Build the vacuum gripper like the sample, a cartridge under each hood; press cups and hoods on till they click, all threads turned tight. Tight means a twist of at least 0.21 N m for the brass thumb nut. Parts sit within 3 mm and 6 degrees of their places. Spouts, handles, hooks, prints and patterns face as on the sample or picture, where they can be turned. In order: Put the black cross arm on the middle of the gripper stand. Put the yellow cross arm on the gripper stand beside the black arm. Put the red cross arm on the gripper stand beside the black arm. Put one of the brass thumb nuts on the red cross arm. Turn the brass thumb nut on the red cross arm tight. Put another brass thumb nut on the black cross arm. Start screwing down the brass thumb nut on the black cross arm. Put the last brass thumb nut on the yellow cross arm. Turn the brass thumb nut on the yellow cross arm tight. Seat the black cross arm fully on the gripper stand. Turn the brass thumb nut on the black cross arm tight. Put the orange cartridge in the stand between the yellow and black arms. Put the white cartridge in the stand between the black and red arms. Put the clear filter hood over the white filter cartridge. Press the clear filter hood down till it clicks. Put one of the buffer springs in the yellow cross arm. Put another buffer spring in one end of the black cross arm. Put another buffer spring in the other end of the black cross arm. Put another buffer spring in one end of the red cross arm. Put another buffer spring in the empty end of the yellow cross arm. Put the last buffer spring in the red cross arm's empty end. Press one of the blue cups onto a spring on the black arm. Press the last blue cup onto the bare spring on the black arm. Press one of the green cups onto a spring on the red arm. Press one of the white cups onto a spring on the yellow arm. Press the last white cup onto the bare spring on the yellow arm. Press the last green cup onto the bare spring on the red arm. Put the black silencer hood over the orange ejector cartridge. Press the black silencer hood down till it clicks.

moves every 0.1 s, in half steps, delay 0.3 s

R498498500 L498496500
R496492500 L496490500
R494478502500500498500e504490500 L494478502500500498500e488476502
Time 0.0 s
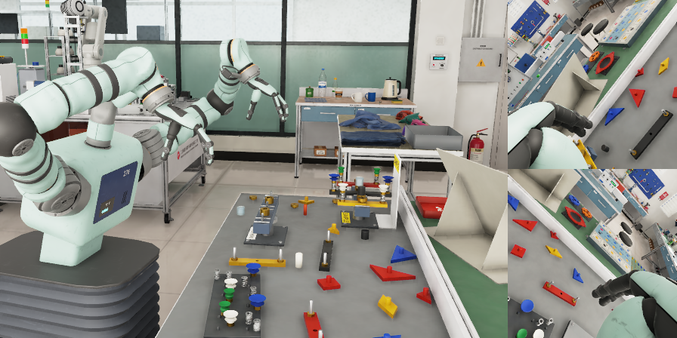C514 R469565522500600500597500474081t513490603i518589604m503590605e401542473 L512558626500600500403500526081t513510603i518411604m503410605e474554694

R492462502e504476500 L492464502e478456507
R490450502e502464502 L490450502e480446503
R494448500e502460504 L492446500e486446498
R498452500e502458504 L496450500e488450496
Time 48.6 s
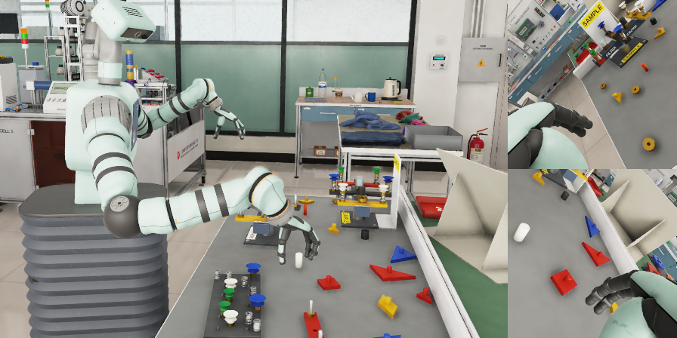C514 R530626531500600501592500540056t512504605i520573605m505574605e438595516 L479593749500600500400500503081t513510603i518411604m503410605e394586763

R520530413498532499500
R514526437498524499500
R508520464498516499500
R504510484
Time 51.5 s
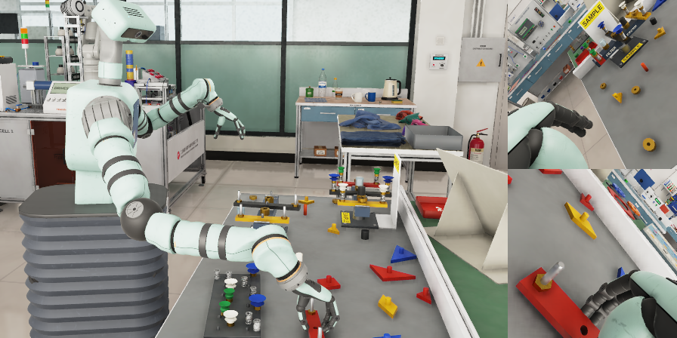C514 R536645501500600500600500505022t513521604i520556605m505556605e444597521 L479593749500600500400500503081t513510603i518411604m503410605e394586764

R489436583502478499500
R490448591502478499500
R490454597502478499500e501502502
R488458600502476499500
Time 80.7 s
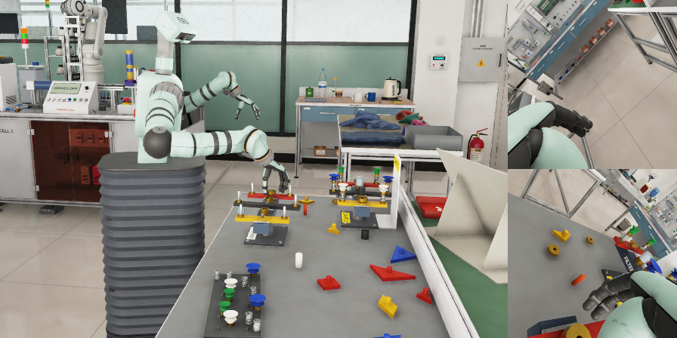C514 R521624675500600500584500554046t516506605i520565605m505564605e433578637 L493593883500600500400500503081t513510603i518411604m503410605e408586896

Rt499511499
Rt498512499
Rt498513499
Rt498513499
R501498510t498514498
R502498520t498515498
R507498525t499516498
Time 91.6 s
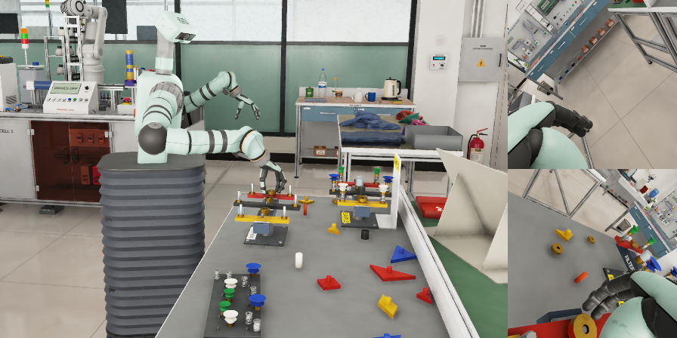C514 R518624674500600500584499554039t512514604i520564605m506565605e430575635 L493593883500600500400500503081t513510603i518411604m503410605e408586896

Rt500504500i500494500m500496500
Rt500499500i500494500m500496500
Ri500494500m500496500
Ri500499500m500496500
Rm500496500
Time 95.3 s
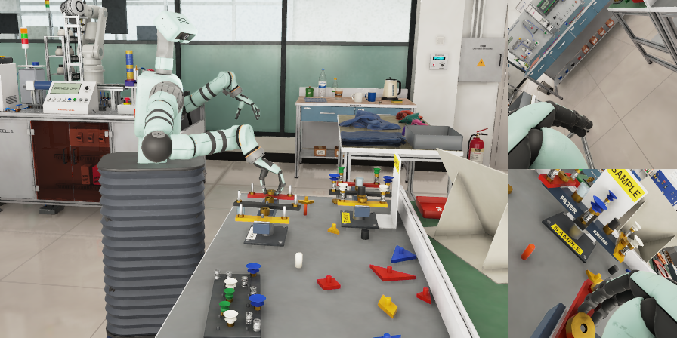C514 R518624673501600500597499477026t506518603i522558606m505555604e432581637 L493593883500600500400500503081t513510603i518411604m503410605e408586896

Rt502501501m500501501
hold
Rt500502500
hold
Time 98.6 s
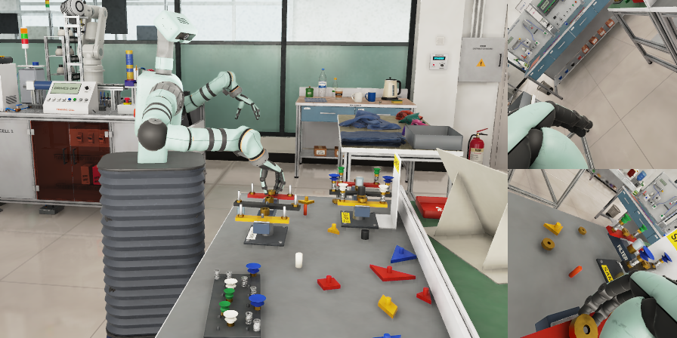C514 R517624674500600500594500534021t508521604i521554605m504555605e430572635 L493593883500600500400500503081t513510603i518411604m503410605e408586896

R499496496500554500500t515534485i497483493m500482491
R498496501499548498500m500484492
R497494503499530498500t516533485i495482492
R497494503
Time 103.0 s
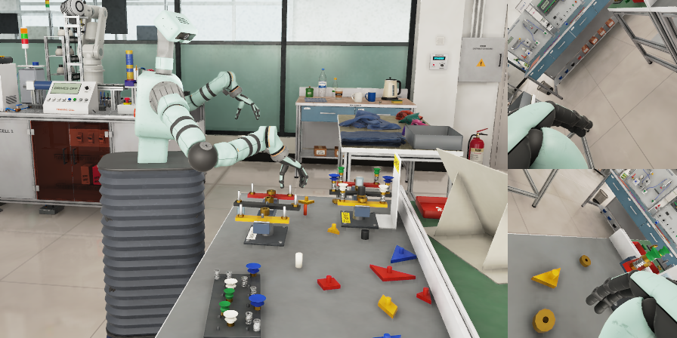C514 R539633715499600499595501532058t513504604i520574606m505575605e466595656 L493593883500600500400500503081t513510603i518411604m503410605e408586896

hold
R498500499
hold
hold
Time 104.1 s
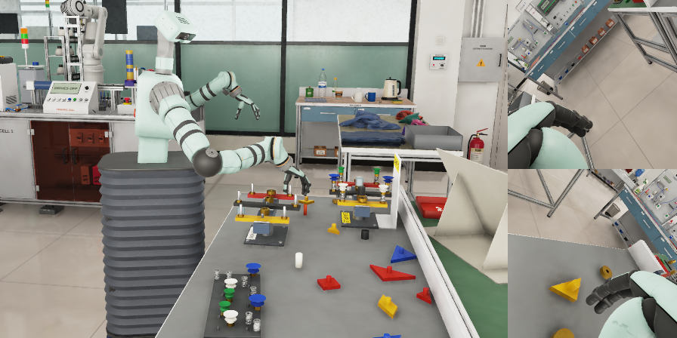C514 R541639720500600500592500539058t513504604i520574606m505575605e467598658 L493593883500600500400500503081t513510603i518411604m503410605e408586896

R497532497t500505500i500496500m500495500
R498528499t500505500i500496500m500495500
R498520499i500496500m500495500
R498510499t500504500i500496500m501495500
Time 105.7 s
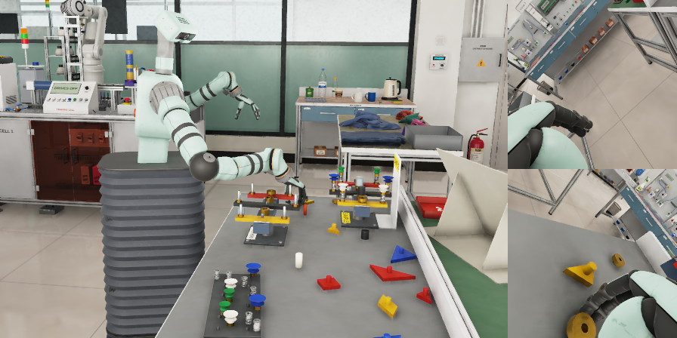C514 R540649718500600500592500539025t513518605i520557606m506555606e464601660 L493593883500600500400500503081t513510603i518411604m503410605e408586896

R492406481
R487402462500496500500i499492498m500493498
R480410445500494500500
R473426431500494500500e463434446
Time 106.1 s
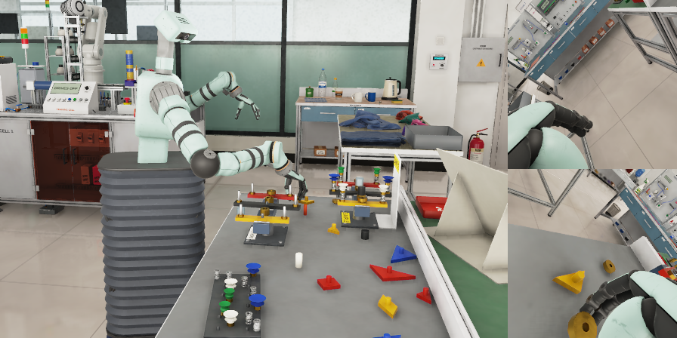C514 R540638717500600500592500540023t513520604i520556605m505555604e466594655 L493593883500600500400500503081t513510603i518411604m503410605e408586896

R468440418501494502500e447434447
R465452408501494502500
R466462404500494500500
R465472402500494500500
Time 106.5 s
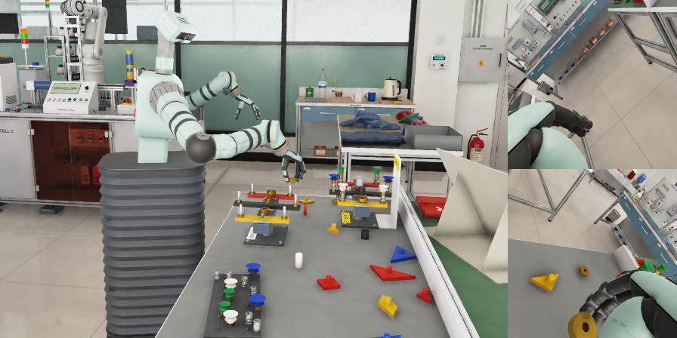C514 R535620704501600500590499543023t513520604i520556605m505555605e458579643 L493593883500600500400500503081t513510603i518411604m503410605e408586896

R463480401500494500500e428456475
R463488401500496500500e427486484
R463496401500496500500
R462502399500494500500
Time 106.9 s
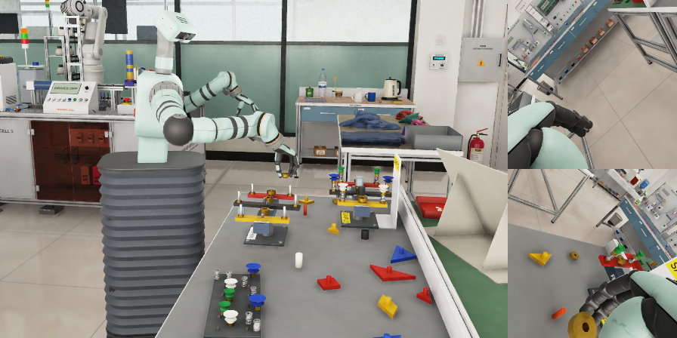C514 R528613683501600501588499548023t513520604i520556605m505555605e442565635 L493593883500600500400500503081t513510603i518411604m503410605e408586896

R462506399
R465512402498496501500
R467520410498496501500
R475522436500496500500
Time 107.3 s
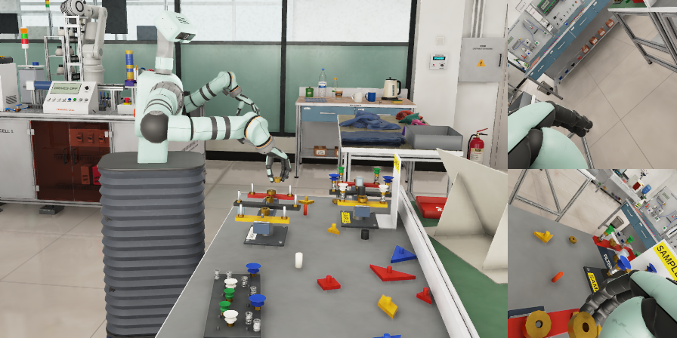C514 R521612664501600501586498551023t513520604i520556605m505555605e431567634 L493593883500600500400500503081t513510603i518411604m503410605e408586896

R482518461
R491510482
R496502495498500501500
hold
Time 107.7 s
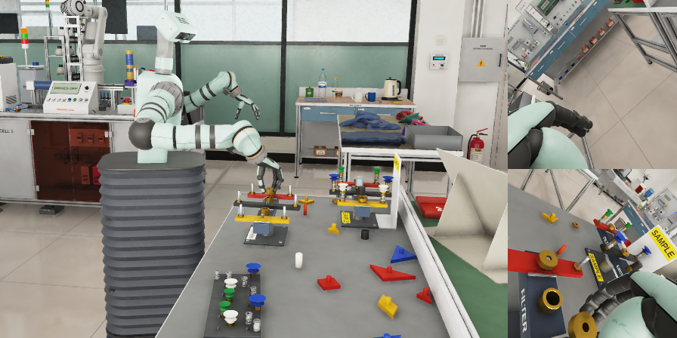C514 R514617645502600502584498554023t513520604i520556605m505555605e423573635 L493593883500600500400500503081t513510603i518411604m503410605e408586896

hold
hold
hold
R496496501
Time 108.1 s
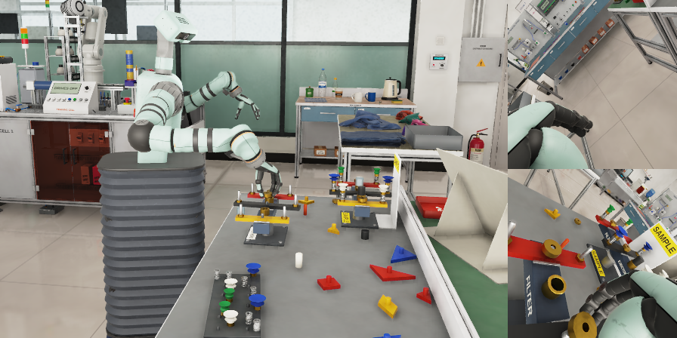C514 R514618644501600501584498554023t513520604i520556605m505555605e423573635 L493593883500600500400500503081t513510603i518411604m503410605e408586896

R497496503
Rt502516496i498492498
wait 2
R500498500
R500502500499500502500
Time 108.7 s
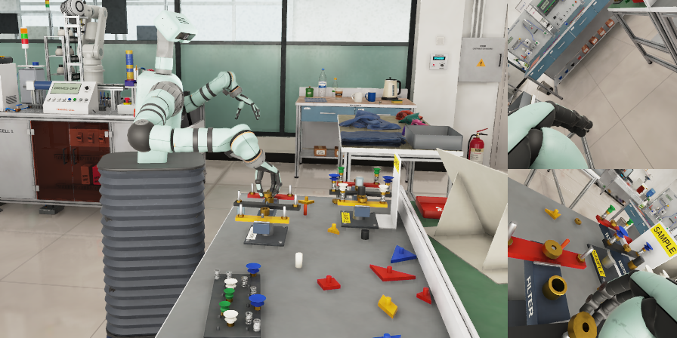C514 R514618644501600501584499554023t513520604i520556605m505555605e423573635 L493593883500600500400500503081t513510603i518411604m503410605e408586896

R500504500
R500506500499500502500
R498506501
R498506501
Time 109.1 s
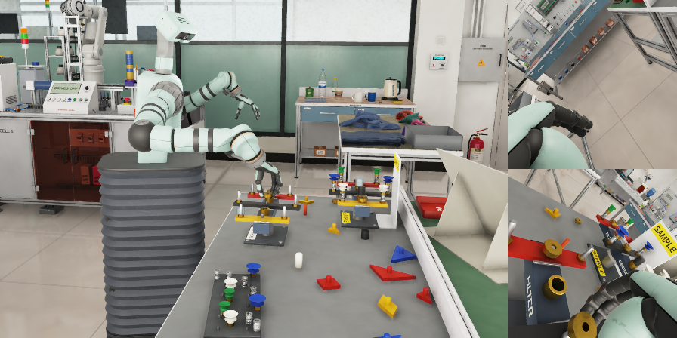C514 R514618644500600501584499554023t514520604i520556605m505555605e423573635 L493593883500600500400500503081t513510603i518411604m503410605e408586896

R498506501
R498506501
R498506501
R498506501
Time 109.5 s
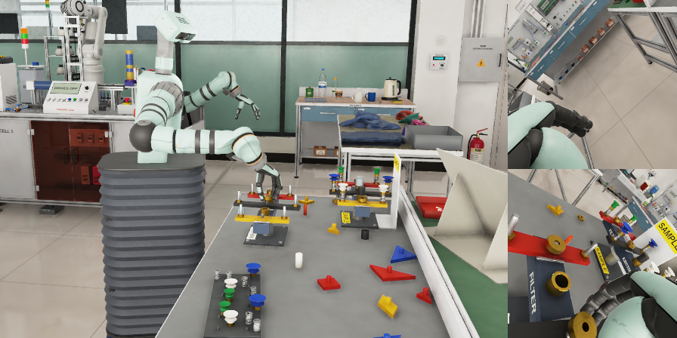C514 R514621644499600500584501554023t514520604i520556605m505555605e424573635 L493593883500600500400500503081t513510603i518411604m503410605e408586896

R498506501
R498504501
R498504501
hold
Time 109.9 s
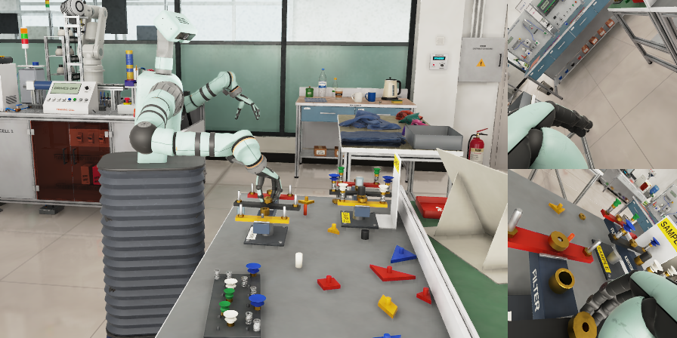C514 R514623644499600500584501554023t514520604i520556605m505554605e424575635 L493593883500600500400500503081t513510603i518411604m503410605e408586896

R500496500
hold
R498498501
Rt500516496
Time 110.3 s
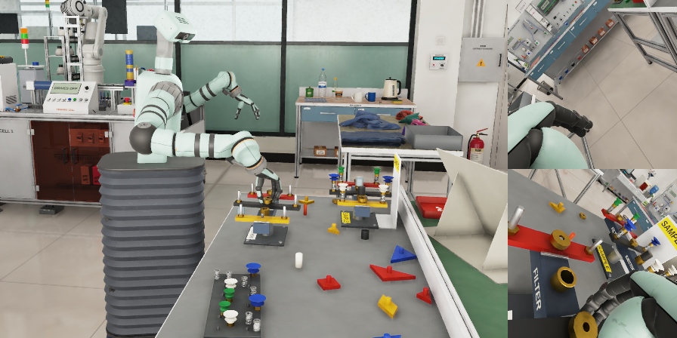C514 R514623644499600500584501554022t514520604i520556605m505554605e424575635 L493593883500600500400500503081t513510603i518411604m503410605e408586896

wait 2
Rt500510498i499495499m500496499
Rt500502500i500499500m500499500
Rt500499500i500501500m500501500
Rt500499500i500502500m500502500
Rt500498500i500502500m500502500
R498498499t500498500i500503500m500503500
Rt500494500i500506500m500508500
Rt500496500
Rt500498500
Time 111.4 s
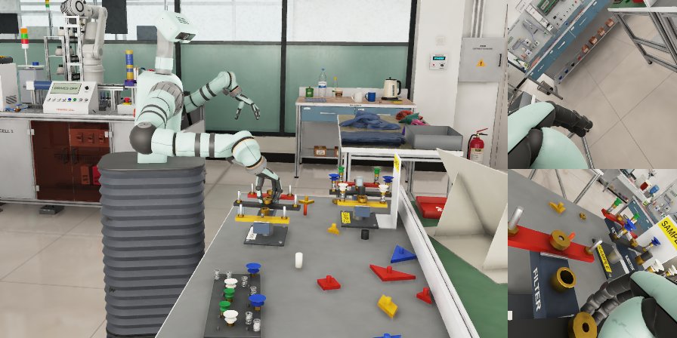C514 R514623644499600500584501554028t513517605i520558605m505556605e424575635 L493593883500600500400500503081t513510603i518411604m503410605e408586896

hold
hold
hold
hold
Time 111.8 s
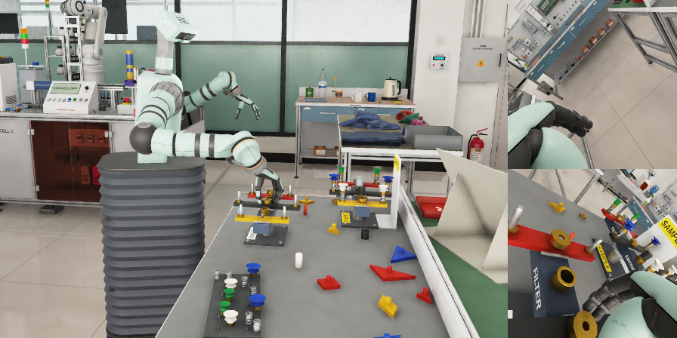C514 R514623644499600500584501554038t513514605i520564605m505564605e424575635 L493593883500600500400500503081t513510603i518411604m503410605e408586896

Rt499500500
R498496507
R501496525
R506496536499500498500
R513496532
R523496520
R528496509t500506500
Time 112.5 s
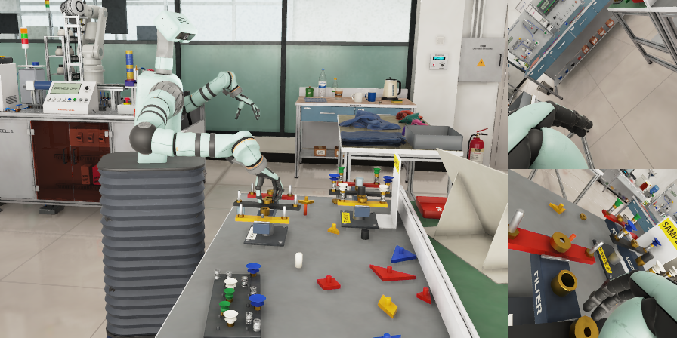C514 R514623647499600500584501554039t512512605i520564605m505564605e424574635 L493593883500600500400500503081t513510603i518411604m503410605e408586896

R527496500t498509499
R526496490t494510499
R522498483t490510499
R514498475t489506499
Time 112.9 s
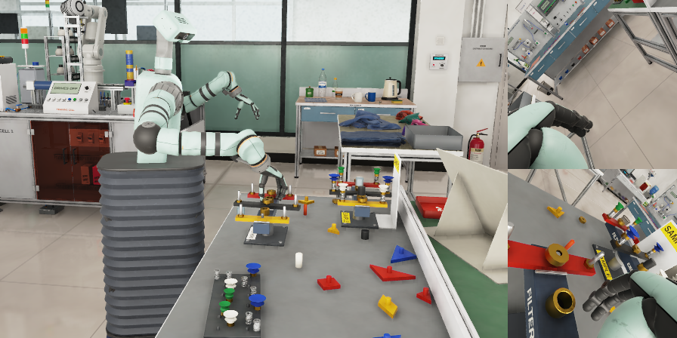C514 R518623651500600500584500554044t518508605i520564605m505564605e428574635 L493593883500600500400500503081t513510603i518411604m503410605e408586896

R502498472t488501500
R490500474t491497500
R483498478t493494501
R478498488t497492501
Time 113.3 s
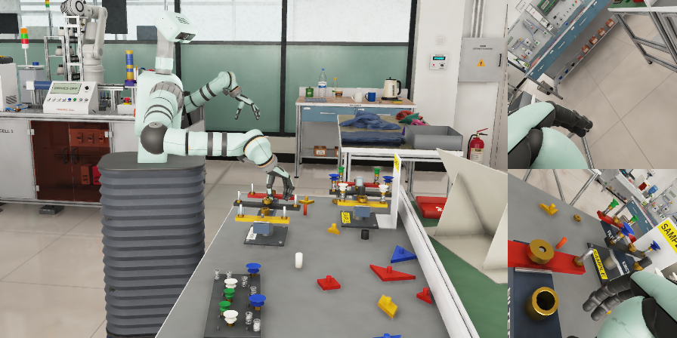C514 R523623648500600500584500553029t514522603i520564605m505564605e432575636 L494593883500600500400500503081t513510603i518411604m503410605e408586896

R476496497t500492501
R477498507t503493501
R482498516t505495500
R487498520t508497501
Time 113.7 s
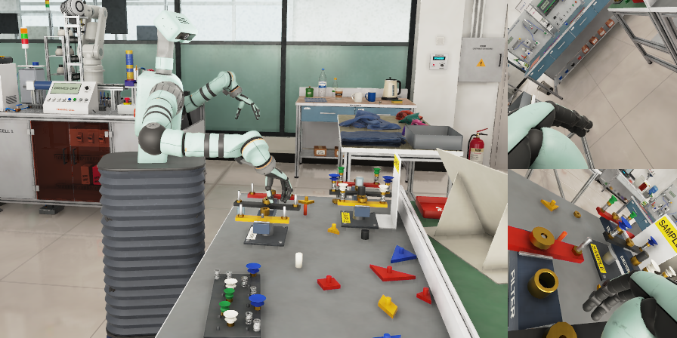C514 R520623644500600500584500554034t505518604i520564605m505564605e429575635 L493593882500600500400500503081t513510603i518411604m503410605e408586896

R495496524t510500501
R503496526t512504501
R511496524t511509500
R521496515t508513500
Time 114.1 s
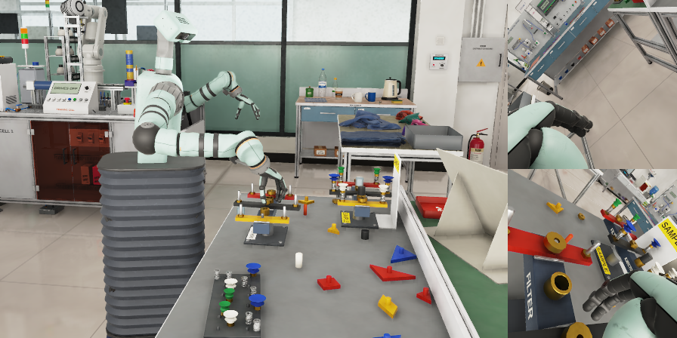C514 R516623647500600499584500554045t505506604i520564605m505564605e426574635 L493593882500600500400500503081t513510603i518411604m503410605e408586896

R525496507t504516499
R526496497t499517499
R523496487t496516499
R515498479t491513499
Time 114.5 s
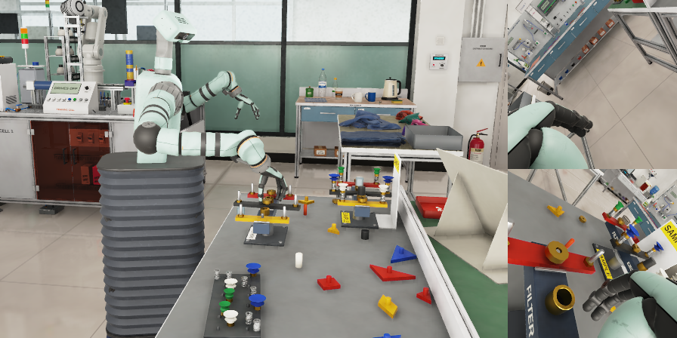C514 R519623650500600500584500554047t521504604i520564605m505564605e429574635 L493593883500600500400500503081t513510603i518411604m503410605e408586896

R505502474t489506500
R494500473t490500501
R485498477t490495501
R477498486t493491501
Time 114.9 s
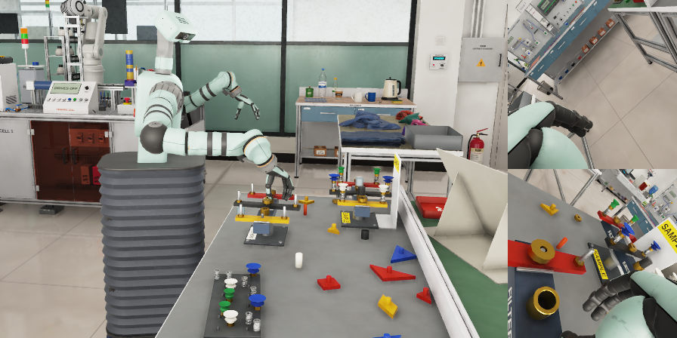C514 R523623648500600500584500554028t520524603i520564605m505564605e432575636 L493593883500600500400500503081t513510603i518411604m503410605e408586896

R474500495t495487502
R473500506t499484502
R475500514t503480503
R481500520t508477503
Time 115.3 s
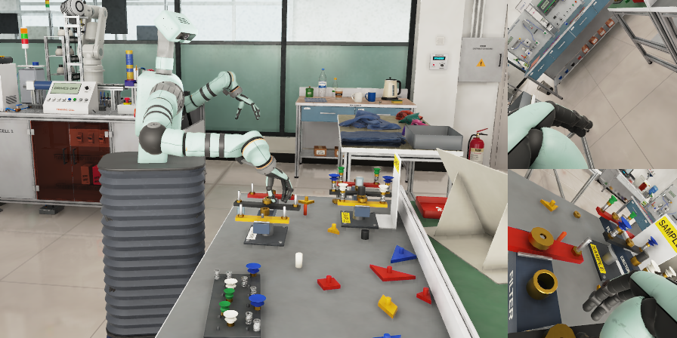C514 R521623644500600500584500554023t509528602i520564605m505564605e430575635 L494593883500600500400500503081t513510603i518411604m503410605e408586896

R486500523t512477504
R493500525t517479503
R501500525t522481503
R508500519t528484503
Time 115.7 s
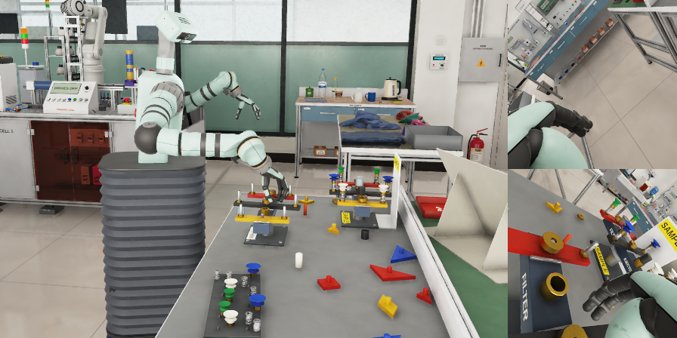C514 R518623647500600499584500554031t496521601i520564605m505564605e427574635 L494593882500600500400500503081t513510603i518411604m503410605e408586896

R510500512t533489503
R509500504t535494503
R508500498t536500502
R504500493t533505501
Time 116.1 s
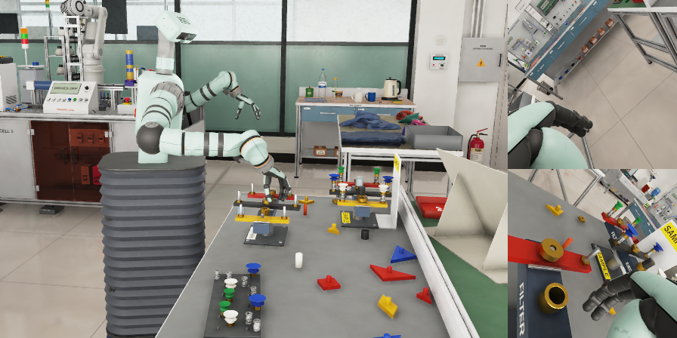C514 R521623649500600499583501555046t494506601i520564605m505564605e430574635 L494593882500600500400500503081t513510603i518411604m503410605e408586896

R497500488t531509500
R488502487t527511499
R481500491t524511498
R474500497t521509498
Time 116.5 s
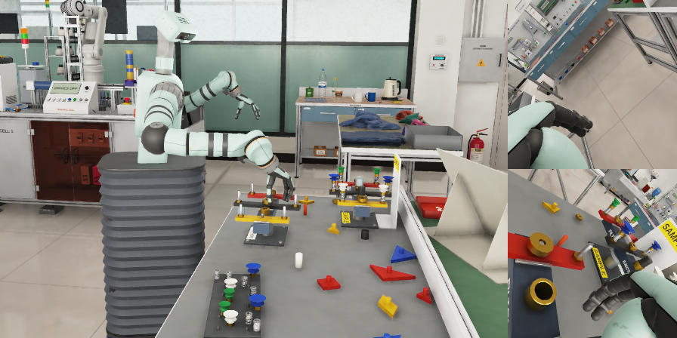C514 R523623646500600499583501555049t509503604i520564605m505564605e433574635 L494593882500600500400500503081t513510603i518411604m503410605e408586896

R472500504t520506498
R471500515
R472498525
R474498533t523497499m501501500
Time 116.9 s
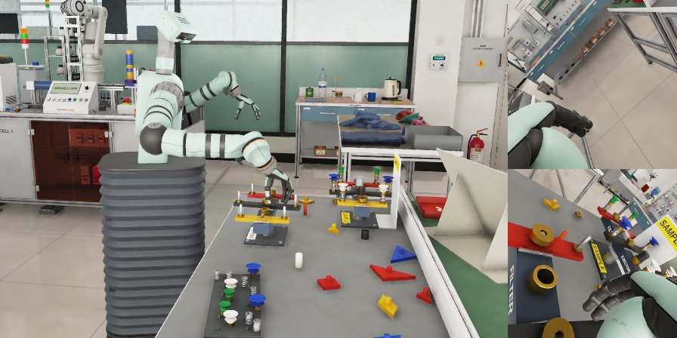C514 R521624643500600499583500555035t514516604i520564605m505564605e429574635 L494593882500600500400500503081t513510603i518411604m503410605e408586896

R482498537t525497499
R498496536t519508498
R515496529t516513498
R522500512t495504501
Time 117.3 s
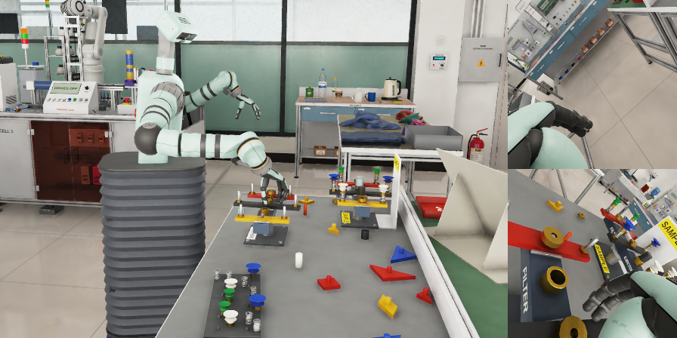C514 R516624646500600499584500555046t517506605i520564605m505564605e426574635 L493592882500600500400500503081t513510603i518411604m503410605e408586896

R523500500t486500502
R521498492t485498501
R513496486t489499500
R506498479t487498500
